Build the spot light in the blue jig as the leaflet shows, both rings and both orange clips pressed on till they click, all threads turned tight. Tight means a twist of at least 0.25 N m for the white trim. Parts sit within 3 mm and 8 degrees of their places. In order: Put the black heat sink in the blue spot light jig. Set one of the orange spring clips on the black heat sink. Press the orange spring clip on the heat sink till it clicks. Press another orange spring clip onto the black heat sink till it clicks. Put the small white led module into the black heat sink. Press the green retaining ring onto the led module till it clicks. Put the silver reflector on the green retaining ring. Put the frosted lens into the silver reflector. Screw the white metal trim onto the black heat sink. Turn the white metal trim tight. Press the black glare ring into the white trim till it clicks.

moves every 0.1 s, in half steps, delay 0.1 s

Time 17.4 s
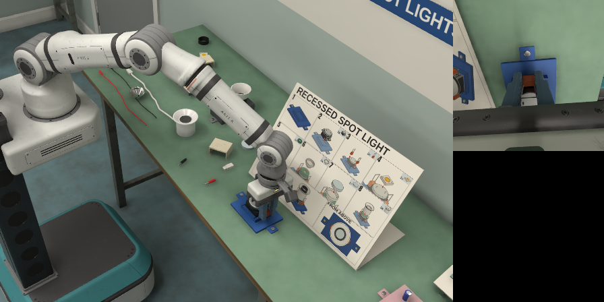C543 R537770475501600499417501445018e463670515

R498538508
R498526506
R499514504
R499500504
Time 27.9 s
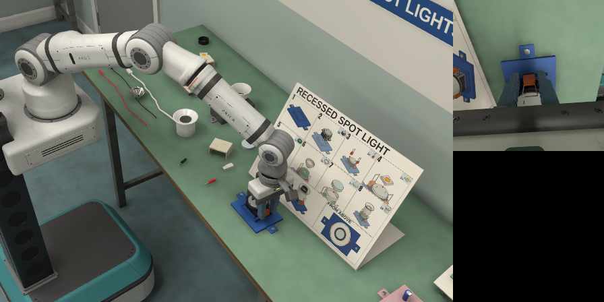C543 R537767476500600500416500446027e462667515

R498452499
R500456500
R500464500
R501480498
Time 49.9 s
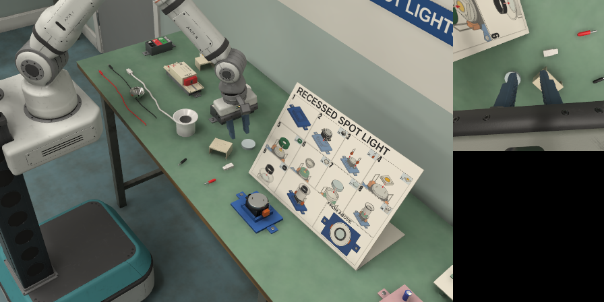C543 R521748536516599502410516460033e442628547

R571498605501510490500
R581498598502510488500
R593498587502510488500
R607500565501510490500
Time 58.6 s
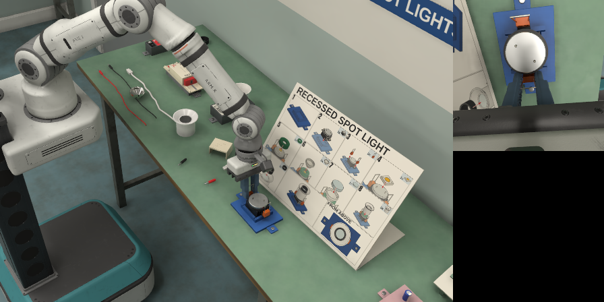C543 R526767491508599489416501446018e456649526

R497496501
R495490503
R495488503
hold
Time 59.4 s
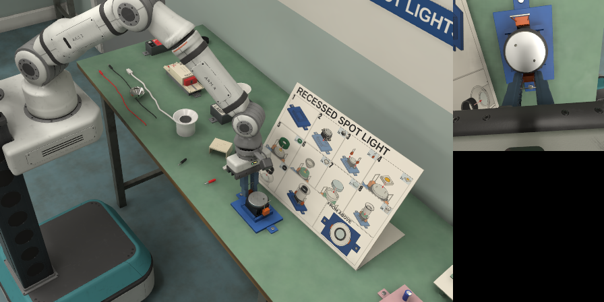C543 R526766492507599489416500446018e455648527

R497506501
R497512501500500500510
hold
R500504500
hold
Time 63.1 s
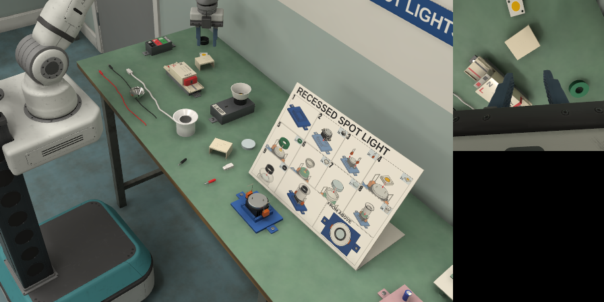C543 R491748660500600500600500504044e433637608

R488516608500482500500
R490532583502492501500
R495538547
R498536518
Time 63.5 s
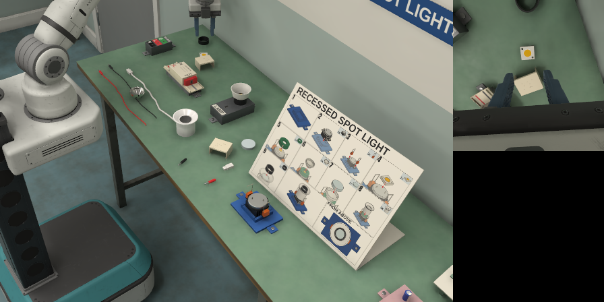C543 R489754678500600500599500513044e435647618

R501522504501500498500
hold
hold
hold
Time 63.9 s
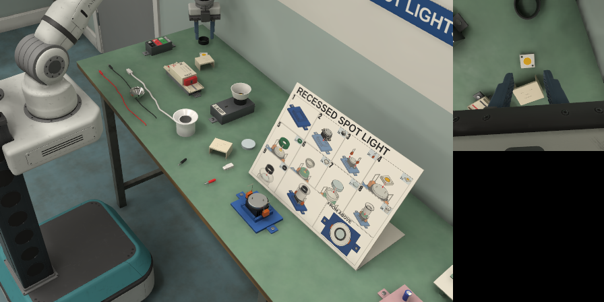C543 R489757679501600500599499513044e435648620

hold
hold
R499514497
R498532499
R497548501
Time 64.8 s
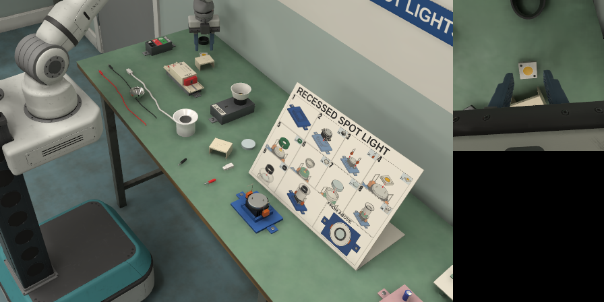C543 R488772678500600500599500513044e438656623

R499528502
R498514499
hold
hold
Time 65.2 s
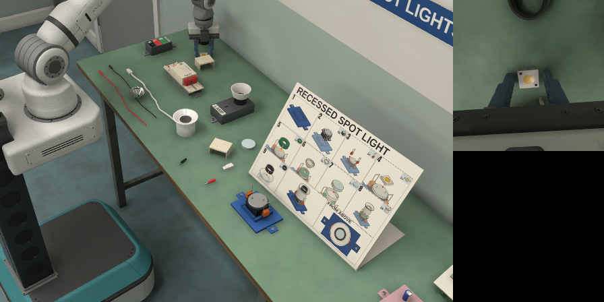C543 R488776679501600500599499513044e439658624

R500498500500500500495
hold
hold
R500500500500500500495
hold
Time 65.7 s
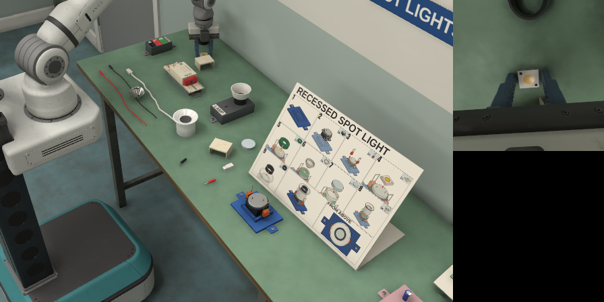C543 R488776679501600500599499513039e439658624

R500500500500500500495
hold
R500498500500500500495
hold
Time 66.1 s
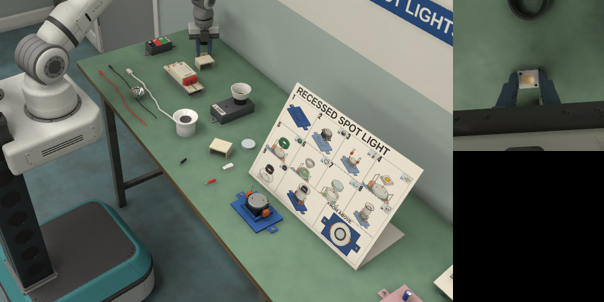C543 R488776679501600500599499513030e439658624

hold
hold
hold
R501480498
R499458497
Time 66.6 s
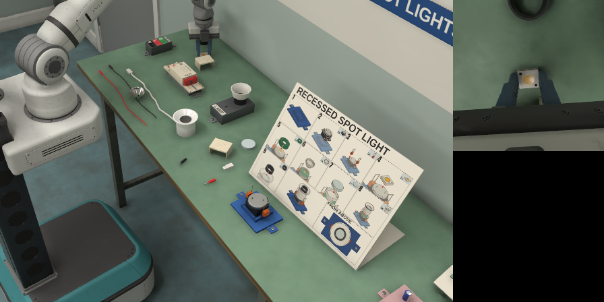C543 R488775679501600500599499513030e439658624

R499430491
R501412479
R504406451499498502500
R504416417499496502500
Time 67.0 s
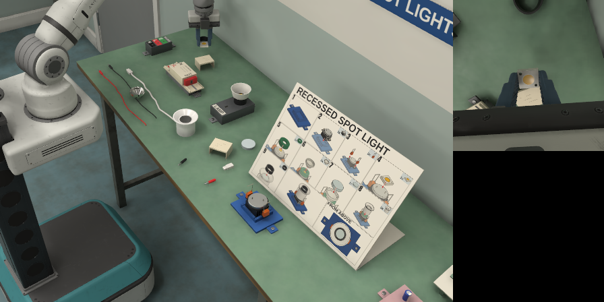C543 R489760676501600500599499513030e436650620

R506446391500494500500
R507474376500492500500
R509494370499492502500
R509500368499490502500
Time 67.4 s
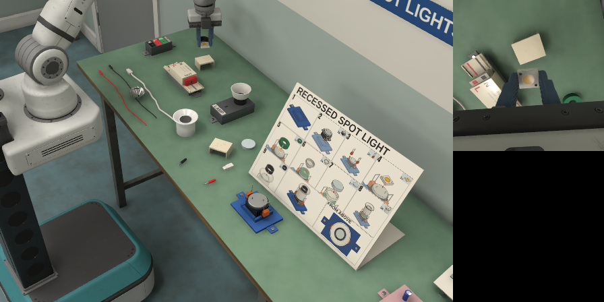C543 R490750649500600501598500518030e433633602

R508500368498490499500
R508500368498490499500
R509500370498490499500
R513500370500490500500
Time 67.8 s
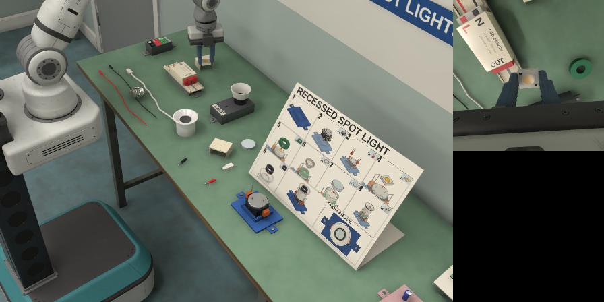C543 R492750625500600501597500525030e433628592

R515500370500490500500
R517500371497490501500
R521500372498490499500
R523500371498490499500
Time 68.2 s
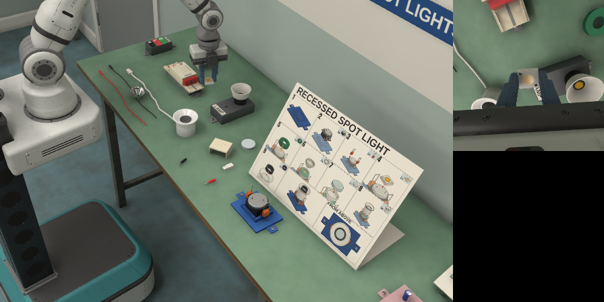C543 R495750597500600501595500532030e434624578

R525500371498490499500
R529500373498490499500
R533500374500490500500
R535500373500490500500
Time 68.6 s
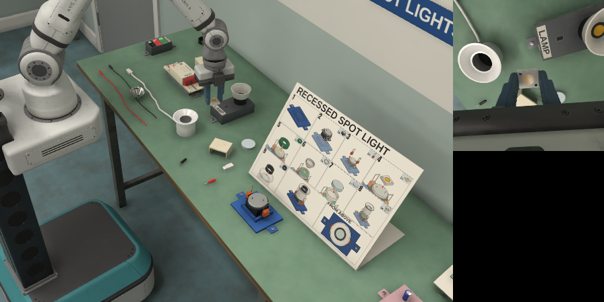C543 R502750567500600501592499540030e437624562

R537500373498490499500
R539500376498490499500
R542498377498490499500
R545500376498490499500
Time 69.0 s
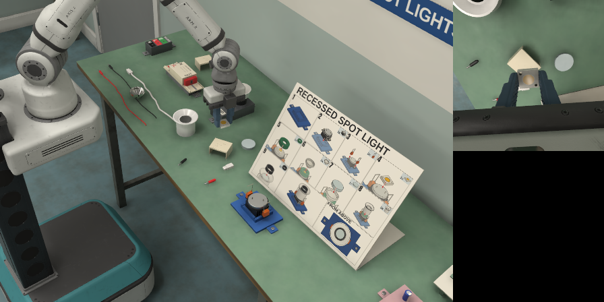C543 R510750540500600501589499546030e442628550

R547500376498490499500
R548500379500490500500
R548500379500490500500
R549500377498492499500
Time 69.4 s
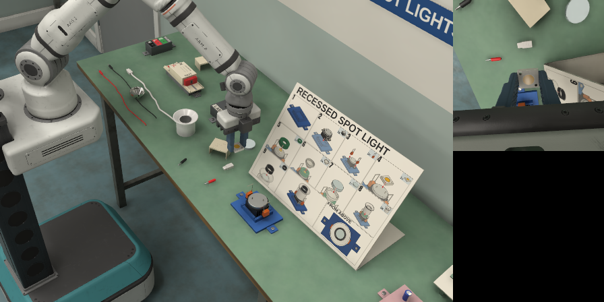C543 R518750517500600501585499552030e446633540

R549500377
R547502383498496499500
R539514399
R530528421
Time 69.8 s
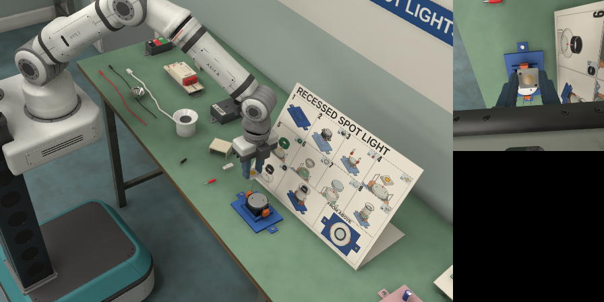C543 R529752490500600500583500556030e454648524

R519534454
R509534480
R503520497
hold
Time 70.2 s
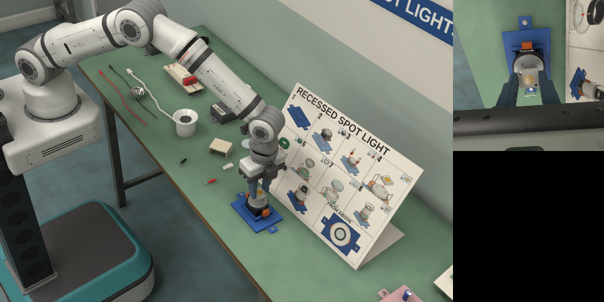C543 R531758483500600500583500556030e458655520

hold
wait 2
R499508502
R497518503
R497520503
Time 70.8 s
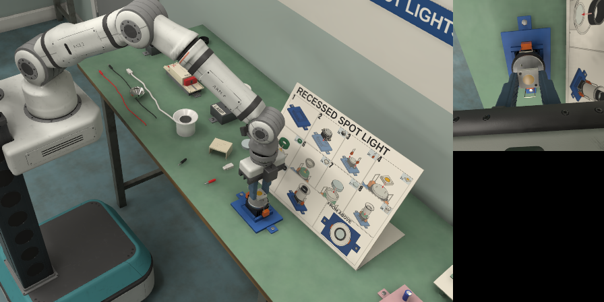C543 R531759484500600500583500556030e458655520

R499518502
R500514500
R500514500
R500508500
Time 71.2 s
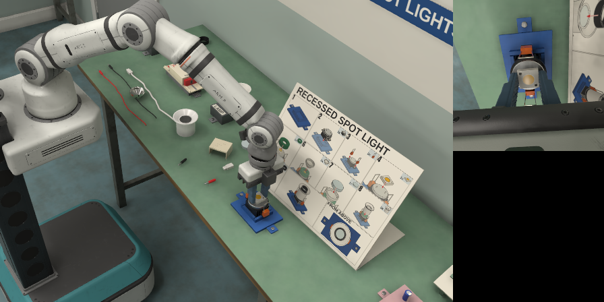C543 R531763484500600500583500556030e459657520

hold
hold
R500502500500502500510
hold
hold
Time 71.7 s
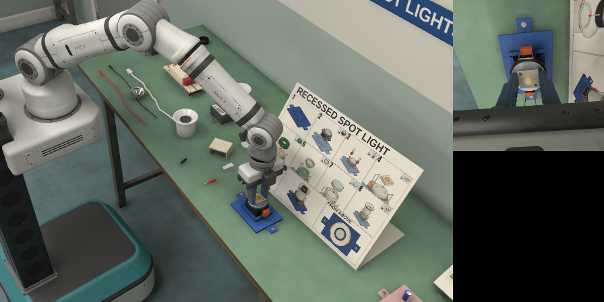C543 R531763484501600500584499555030e459657520

hold
hold
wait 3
R500482500500500500525
R499458502
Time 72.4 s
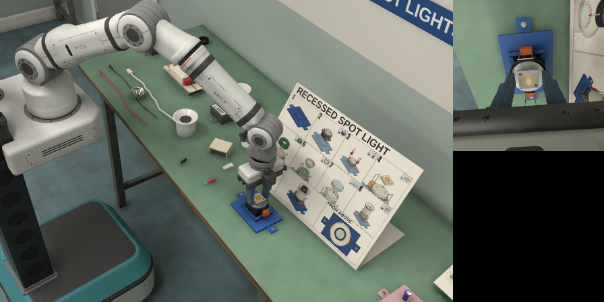C543 R531763484500600500584500555040e458656520

R497428510
R494412523
R490414558
R485432592
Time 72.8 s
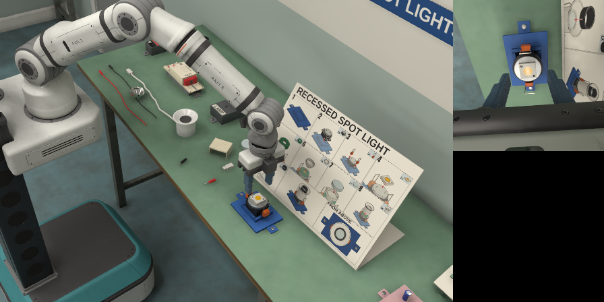C543 R531751486501600500584499555059e455649523

R480460618
R479484628
R479498630
R480500630502498501500
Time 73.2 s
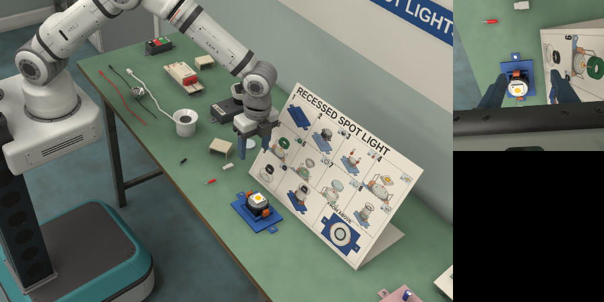C543 R527741512501600500584500555065e448635539

R480500630
R482500631
R486500632
R489498631
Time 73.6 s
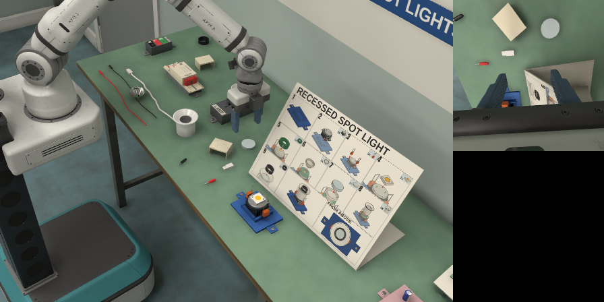C543 R523741540501600500583499556065e445630552

R491500632
R494500633
R499498632
R501498631
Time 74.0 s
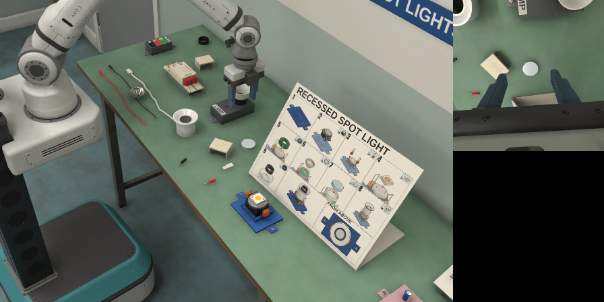C543 R521741568500600500583500555065e444629565

R501500631500498500500
R503500632
R507500633
R508500631
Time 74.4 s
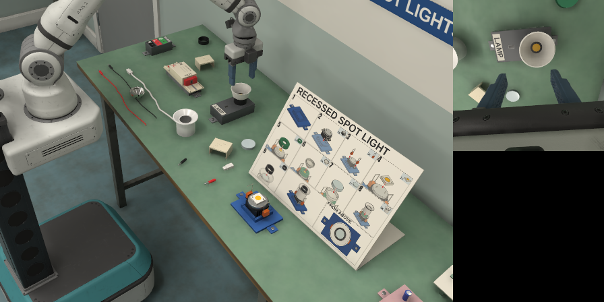C543 R522741596500600500583500556065e445632578

R506514622
R506528611
R505552582
R504566552
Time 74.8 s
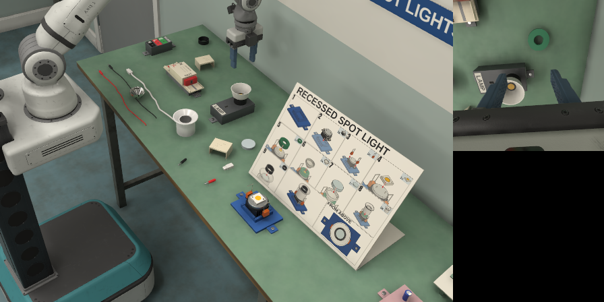C543 R523745621500600500583500556065e449640590

R503560524
R501542509
R499522502
R498508499
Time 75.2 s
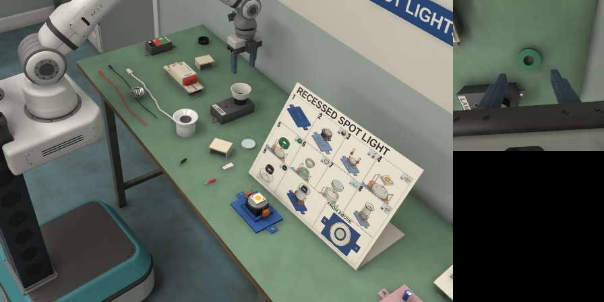C543 R523756626500600500583500556065e453646593

hold
hold
hold
hold
R500514500
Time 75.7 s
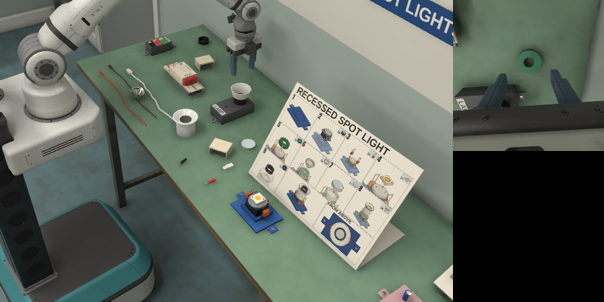C543 R523757626500600500583500556065e453646593

R500532500
R502550501
R502556501
R502558501
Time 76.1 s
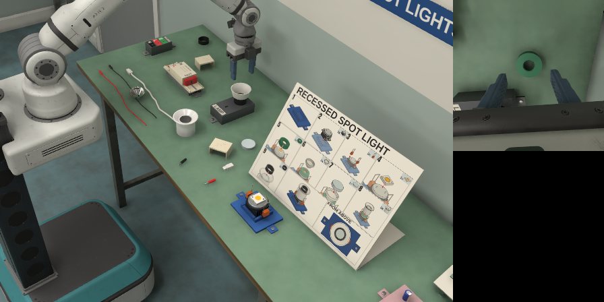C543 R524763626500600500583500556065e455649594

R500552500
R500540500
R500526500
R500512500
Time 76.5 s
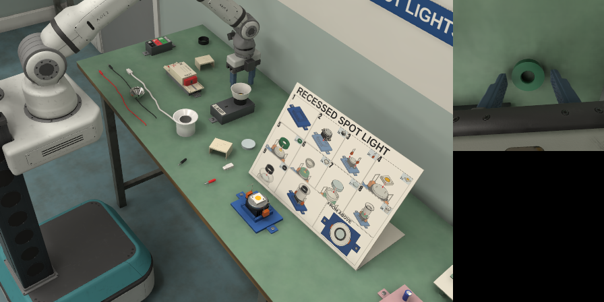C543 R524774626500600500583500556065e459656596

hold
hold
R500500500500500500460
R500500500500500500460
R500500500500500500460
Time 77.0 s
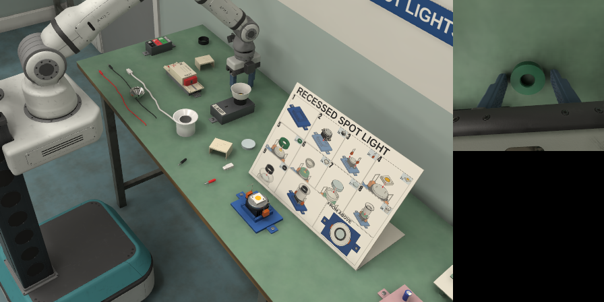C543 R524775626500600500583500556060e459656596

R498498499500500500460
R500498500500500500460
R500500500500500500490
R500500500500500500490
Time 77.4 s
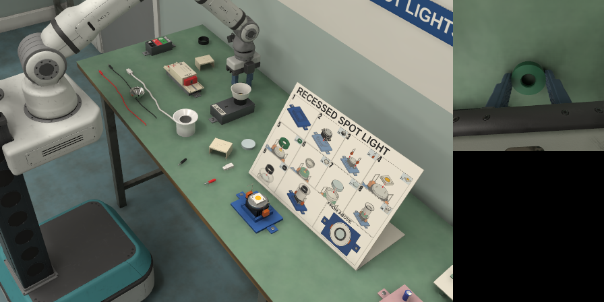C543 R524775626500600500583500556048e459656596

R499500497500500500490
hold
R500498500
hold
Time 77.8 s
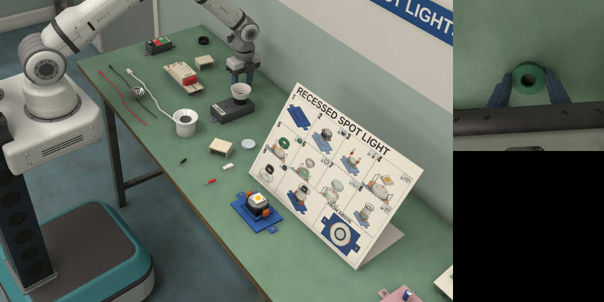C543 R524775626500600500583500556048e459656596

hold
hold
R500482500
R500458500
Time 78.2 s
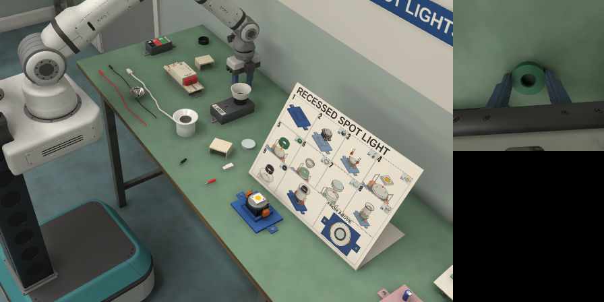C543 R524775626500600500583500556048e459656596

R499426497
R499404497
R498386493
R494382481
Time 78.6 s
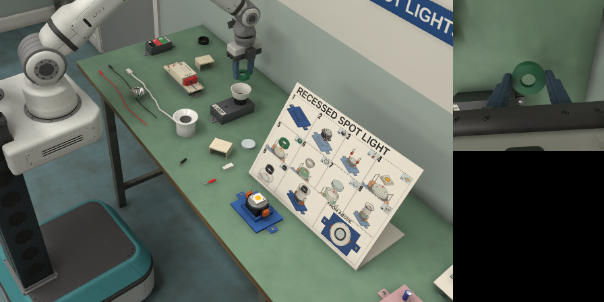C543 R524755626500600500583500556048e452645592

R479412443
R468450405
R472480379
R487494372
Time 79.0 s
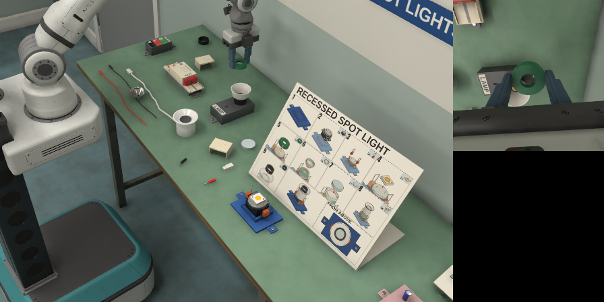C543 R519743612501600501583499556048e446635585

R501502368
R511502369
R516500368
R516500368
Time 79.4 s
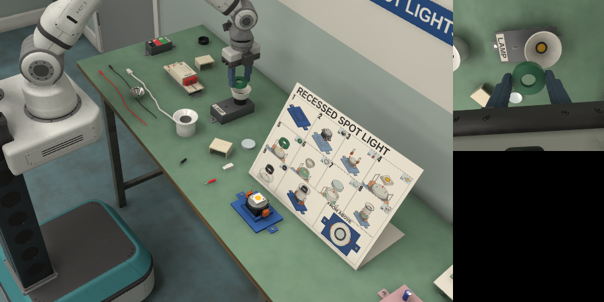C543 R520742581500600501583500556048e444630569

R516500368
R513500370
R513500370
R516500368
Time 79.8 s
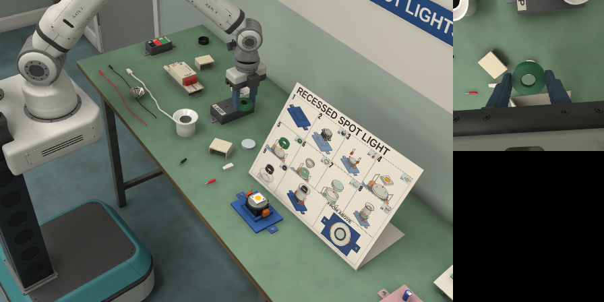C543 R523743556500600501583499556048e445630559

R516500368
R515500370
R515500370
R516500368
